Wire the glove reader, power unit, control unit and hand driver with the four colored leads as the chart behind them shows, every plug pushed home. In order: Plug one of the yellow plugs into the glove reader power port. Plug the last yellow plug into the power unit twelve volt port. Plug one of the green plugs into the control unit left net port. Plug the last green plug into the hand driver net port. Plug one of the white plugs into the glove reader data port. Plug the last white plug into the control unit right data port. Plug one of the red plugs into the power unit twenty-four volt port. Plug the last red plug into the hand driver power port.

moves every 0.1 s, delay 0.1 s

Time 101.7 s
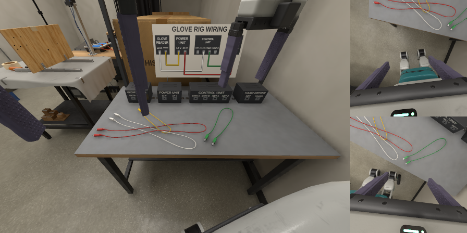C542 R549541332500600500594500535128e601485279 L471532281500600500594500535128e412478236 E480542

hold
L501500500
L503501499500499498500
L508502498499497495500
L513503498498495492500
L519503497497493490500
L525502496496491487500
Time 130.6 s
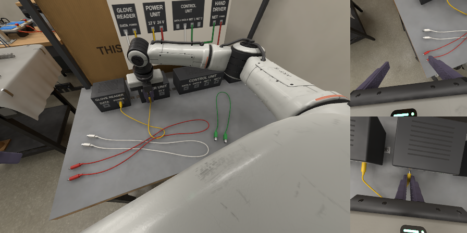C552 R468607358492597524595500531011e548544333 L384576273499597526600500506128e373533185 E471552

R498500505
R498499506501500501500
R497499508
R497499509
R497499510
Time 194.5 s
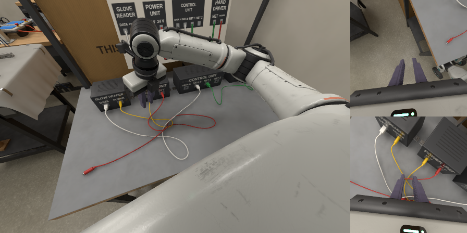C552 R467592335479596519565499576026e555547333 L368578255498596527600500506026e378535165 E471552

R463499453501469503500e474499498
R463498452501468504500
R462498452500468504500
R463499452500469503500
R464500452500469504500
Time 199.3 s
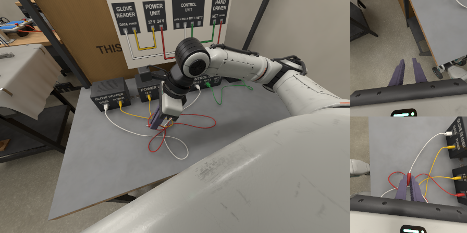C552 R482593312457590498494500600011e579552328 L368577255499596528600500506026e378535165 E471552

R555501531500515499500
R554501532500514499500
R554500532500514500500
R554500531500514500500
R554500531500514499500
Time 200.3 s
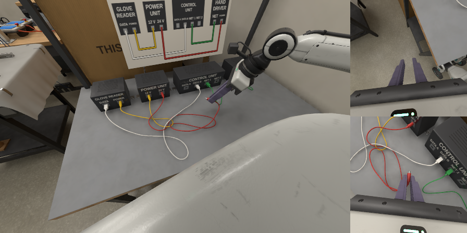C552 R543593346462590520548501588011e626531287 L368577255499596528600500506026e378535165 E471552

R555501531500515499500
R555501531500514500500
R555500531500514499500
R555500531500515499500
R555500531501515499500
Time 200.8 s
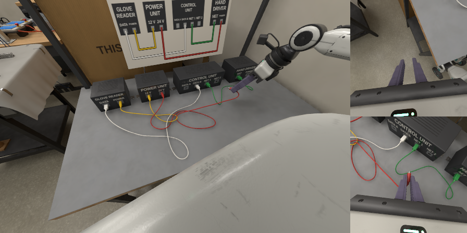C552 R573593364469591529570501572011e629526278 L368578255498596527600500506026e378535165 E471552

R555500531501514499500
R554501531500514499500
R552505534500515499500
R550508537501516499500
R545513540501516499500
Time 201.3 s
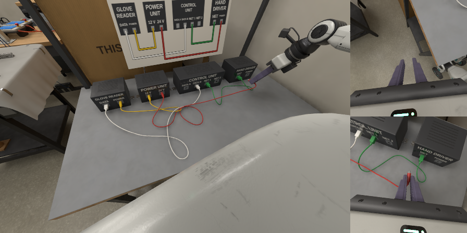C552 R603595382479591536587501550011e628528282 L368578255498596528600500506026e379535165 E471552

R538518542501515499500
R523520540501511499500
R508519535501506499500
R499514525
R496509516
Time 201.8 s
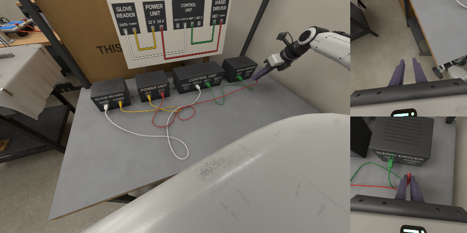C552 R617604401486591540595501532011e620538299 L368578255498596527600500506026e378535165 E471552

R497504508
R498501503
R499500501500500500500
hold
hold
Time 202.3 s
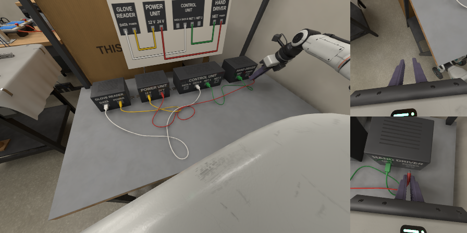C552 R616606404487591540595500531011e617541303 L368578255498596527600500506026e378535165 E471552

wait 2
R499499502
R499499504
R499500505
R499500505
R498500505
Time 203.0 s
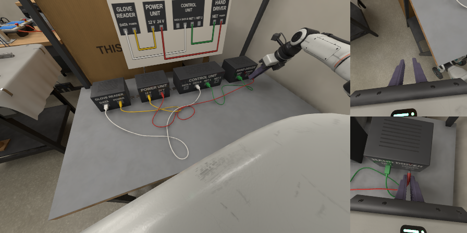C552 R615606406487591540595500532011e615541304 L368578255498596527600500506026e378535165 E471552

R498500505
R498500505
R498500506
R498500507
R497501508
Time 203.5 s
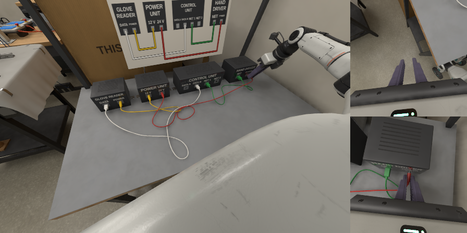C552 R615606408487591539595500532011e613543307 L368578255498596528600500506026e378535166 E471552

R497501510
R496501511
R496501513
R496501512
R496501514
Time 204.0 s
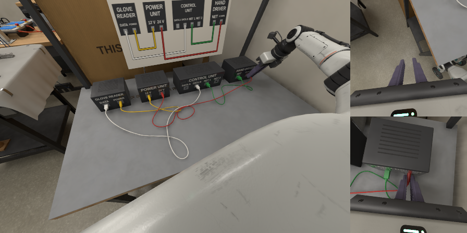C552 R614606410487592538595500532011e610544311 L368578255498596528600500506026e379535166 E471552

R495501516
R500502501500500500500
hold
hold
R499502502501500500500
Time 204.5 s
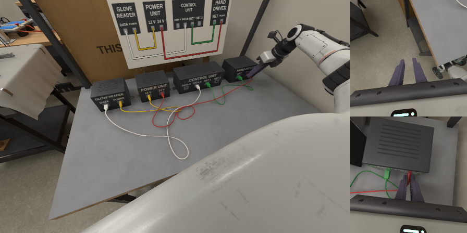C552 R614606410487592537595501532011e609543311 L368578255498596528600500506026e378535166 E471552

R500502502 L500500501
hold
R500502502500500500515
R500501501
hold
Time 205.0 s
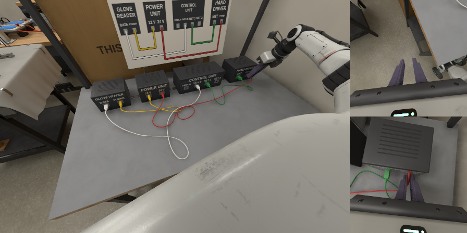C552 R614606410487592537595501532011e609544311 L368578255498596528600500506026e379535166 E471552

hold
R499498500
R500493499
R502485495
R505477487
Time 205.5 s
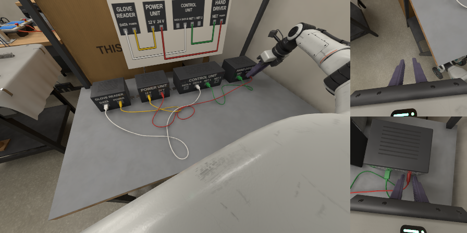C552 R614604409487592537595501532026e609543311 L368578255498596527600500506026e378535165 E471552

R503472476500499500500
R497471464499498500500
R487476456498497500500
R476483454497495499500
R469489454496494499500
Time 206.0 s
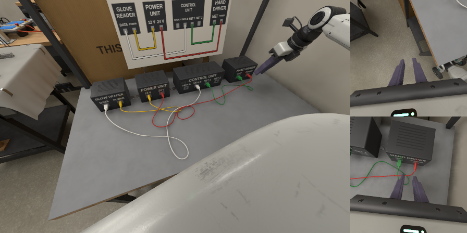C552 R612590392487592536594500535026e622535295 L368578255498596527600500506026e378535166 E471552

R467490454496494500500
R467490454496494500500e510489472
R467489454496494499500e508491474
R468489455497494499500e506493477
R468489454497494500500
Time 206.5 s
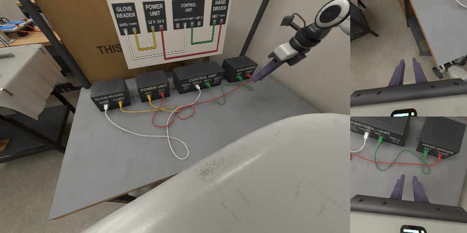C552 R594583367487595529590499544026e629527278 L368578255498596527600500506026e378535166 E471552

R467488454496494500500
R467489454496494499500
R471490460497494499500
R477492468497495500500
R485495479
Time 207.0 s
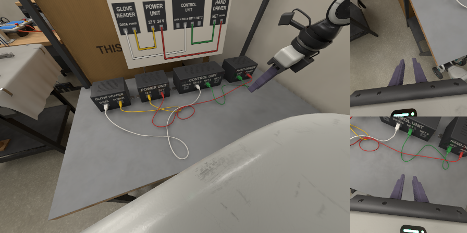C552 R577577343486596524584499553026e630523268 L368577255498596527600500506026e378535166 E471552

R493498492
R498500498499499500500
R500500500
hold
hold
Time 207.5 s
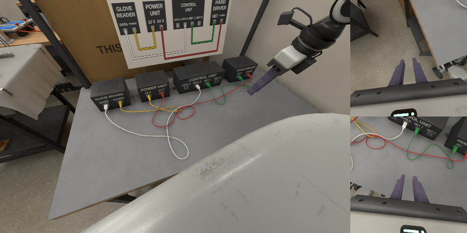C552 R575576340486596522583500555026e631523267 L368577255498596527600500506026e378535166 E471552

hold
hold
hold
hold
hold
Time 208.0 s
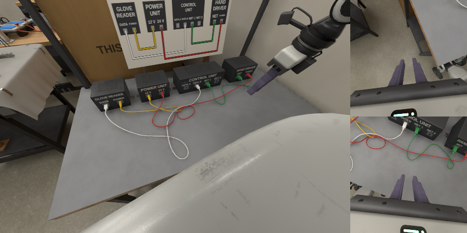C552 R575576340486597522583500555026e631523267 L368577255498596527600500506026e378535166 E471552

hold
hold
hold
hold
hold
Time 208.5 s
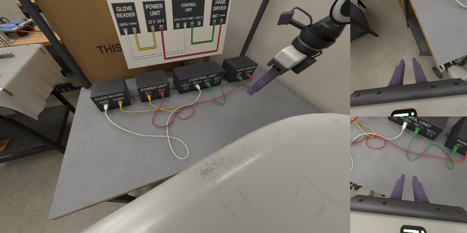C552 R575576340486596522583500555026e631523267 L368577255498596527600500506026e378535166 E471552

done
